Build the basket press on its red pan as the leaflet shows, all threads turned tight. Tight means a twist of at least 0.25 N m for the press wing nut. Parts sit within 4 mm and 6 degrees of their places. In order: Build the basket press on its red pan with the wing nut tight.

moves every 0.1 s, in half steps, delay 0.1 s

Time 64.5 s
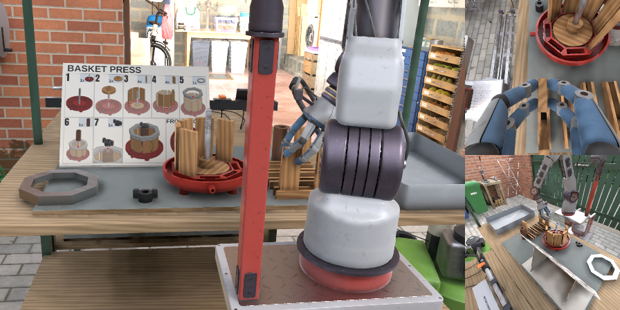C518 R544583523447584491484500599009t518488647i518513647m482513647r482487647e565455471

R500494500t500526484i500464476m500464476r500536476
R500486500t500524486i500466479m500466479r500534478
R496468501t500528483i500461473m500461473r500539473
R490454499500500502500t500529482i500459471m500459471r500541471
R471440498i500459470m500459470r500541470
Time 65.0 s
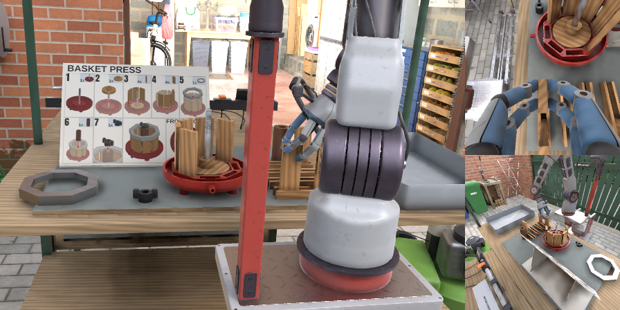C518 R543577523446584491484500599007t518489646i518512646m482512646r482489646e564454466

R451436497499500504500
R423438497499500506500
R402446495497500508500
R386462493497500510500t500530481i500458470m500458470
R382478494497500510500r500542470
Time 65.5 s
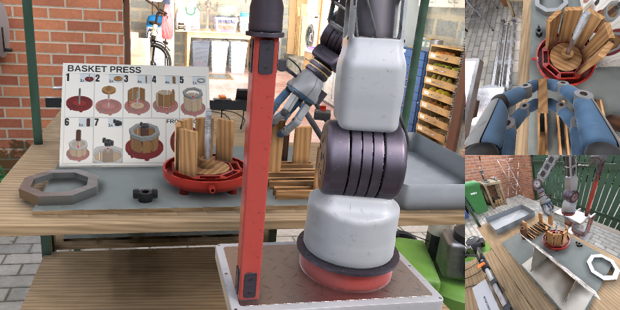C518 R523563522442581490484501599007t518489646i518512646m482512646r482489646e558451456

R386500493499500510500
R396516494499500510500
R419528495499500508500
R443530498499500506500
R469524498
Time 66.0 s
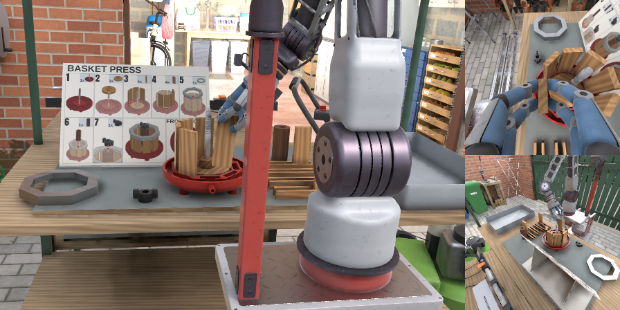C518 R500566521438578489483501599007t518489646i518512646m482512646r482489646e553452460

R488518500
R498510500
hold
hold
hold
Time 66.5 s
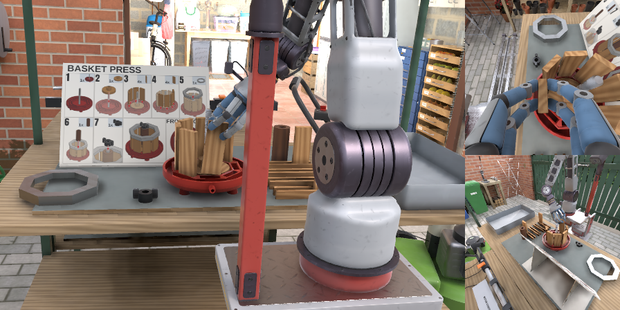C518 R498569521437577489483500599007t518489646i518512646m482512646r482489646e552453463

hold
R500504498
R498508498502500500500
R498510498
R500510500
R502510500
R500510500502500498500
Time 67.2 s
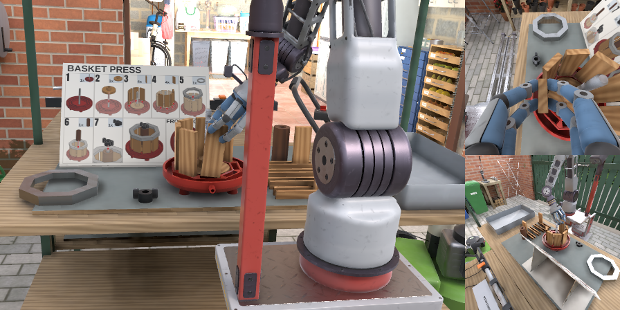C518 R498572521437577490483500599007t518489646i518512646m482512646r482489646e551453464

R496508499501500494500
R492506499503500490500
R490504499503500490500
R490504497503500490500
R490506499501500490500
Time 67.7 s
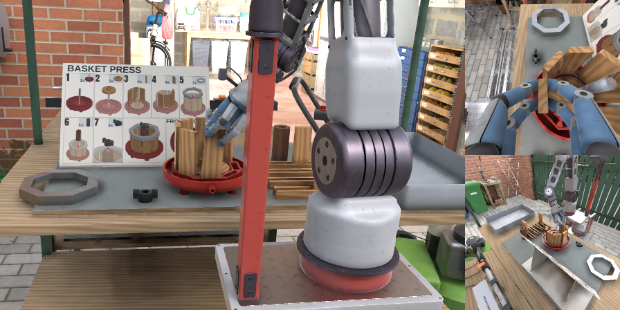C518 R496574520444582491483499599007t518489645i518512646m482512646r482489646e550453463

R492508499501500492500
R494510499501500494500
R496510499
R498508498
R498506500
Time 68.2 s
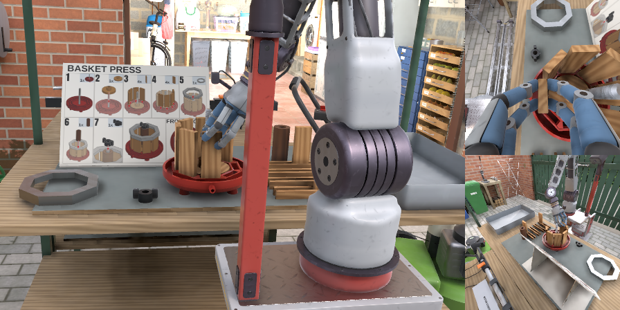C518 R494576520446584491483499599007t518489645i518512646m482512646r482489646e548453464

hold
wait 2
R500502500500502500500t500516492i500476488m500476488r500524488
Rt500501500i500499500m500499500r500501500
Rt500499500i500501500m500501500r500499500
R500500500
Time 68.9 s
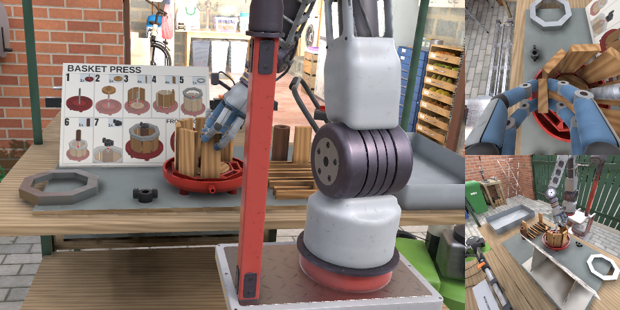C518 R494576520446584492484499599011t518488646i518514647m482514647r482487647e548453463

R500496500t500500499
R500486500t500499500i500500499m500500499r500500499
R500464500t500496500i500504500m500504500r500496500
R502446502500498498500t500490500i500509500m500509500r500490500
R514436510t500488500i500511500m500512500r500487500
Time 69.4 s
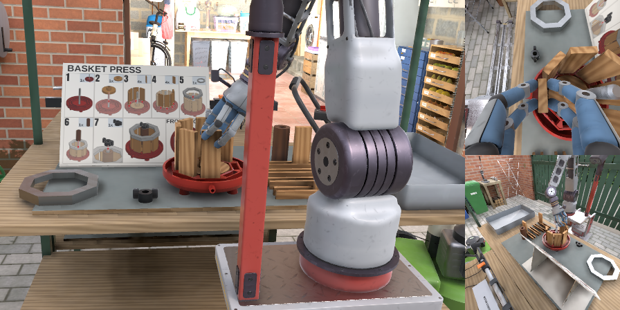C518 R494571520446584492484499599016t518484646i518517646m482516646r482485646e550452459

R528440524500500498500t500492500i500508500m500508500r500491500
R548456544501500496500
R569480561501500494500
R587504577499500494500
R596516584499500494500
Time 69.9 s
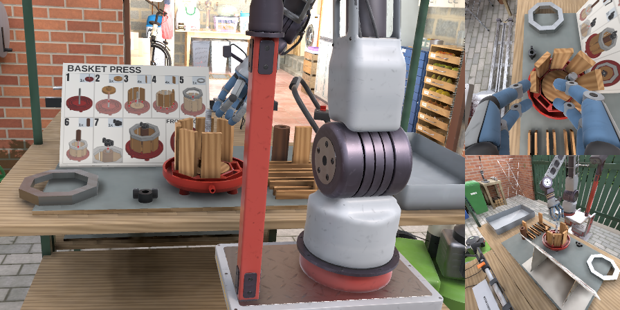C518 R506561530449586492483499599035t518474646i518526646m482526646r482474646e553452460

R601524589501498494500
R603524589501500494500
R603526591501500494500
R601524589501500492500
R601524591503500492500
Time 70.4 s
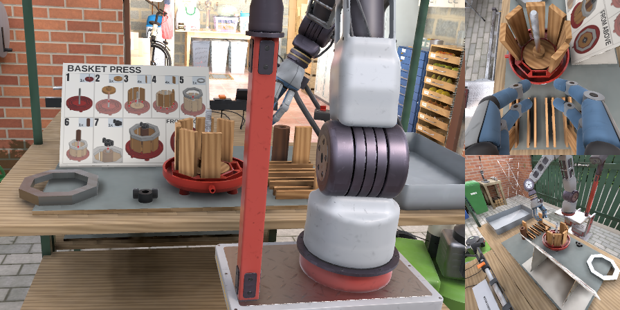C518 R532567552453588492483500598035t518474646i518526646m482526646r482474646e560459480

R599524587501500492500
R592522580501500494500
R578520568501500496500
R557512549501500496500
R537510533
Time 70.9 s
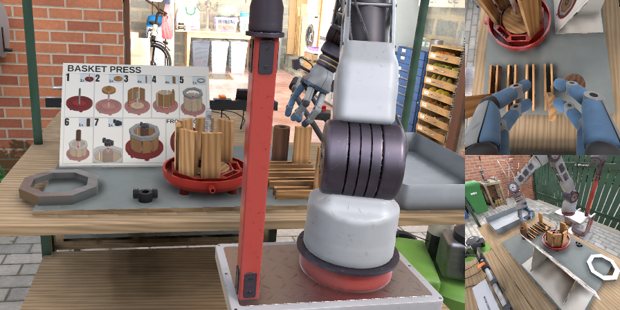C518 R556572573458590492482501598035t518474646i518526646m482526646r482474646e568469496

R516504516502500498500
hold
hold
hold
R500508500i500499500m500499500r500501500
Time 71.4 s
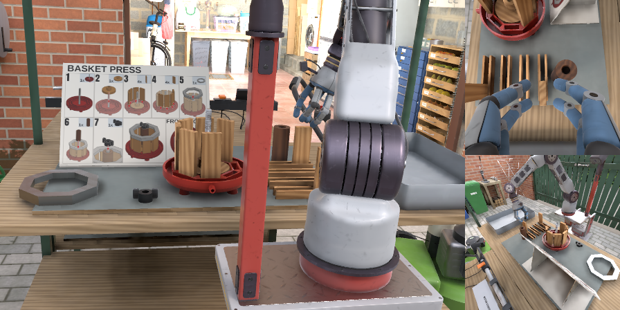C518 R558573575459591493482500598035t518474646i518526646m482526646r482474646e569470497

R500518500t500504500i500495500m500495500r500504500
R500532500
R498538498500498500500i500495500m500495500r500504500
R498538498t500504500i500495500m500495500r500504500
R500530498i500495500m500495500r500504500
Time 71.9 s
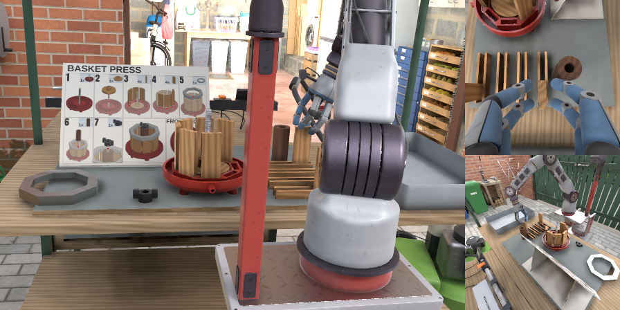C518 R557580575459591492481500598025t518479646i518520646m482520646r482479646e569472500

R500518500t500504500i500495500m500495500r500504500
R500508502t500504500i500495500m500495500r500504500
Ri500495500m500495500r500504500
Rt500504500i500495500m500495500r500504500
Ri500495500m500495500r500504500
